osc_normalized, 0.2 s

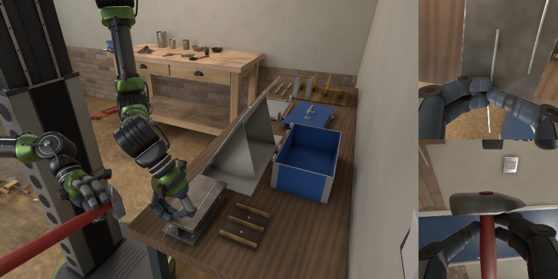R 402 -229 160, 96 -27 10, -8 10 99, 14, tips 0 -17 145, 12 14 145, -12 14 146. L 496 -105 60, 0 1 -100, 100 9 0, 0, tips 0 7 128, 12 -5 131, -12 -5 131. Base. Camera 802 -466 551, -42 76 -50, 88 48 -2

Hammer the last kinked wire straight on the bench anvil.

[0.000, 0.000, 0.000, 0.000, 0.000, 0.000, 1.00, 0.000, 0.000, 0.000, 0.000, 0.000, 0.000, 0.000, 0.000, 0.000, 0.000, 0.000, 0.000, 0.000, 0.000, 0.000, 0.96, 0.000, 0.020, 0.001, 0.000, -0.020, 0.001, 0.000, -0.019, 0.001, 0.000, 0.000, 0.000]
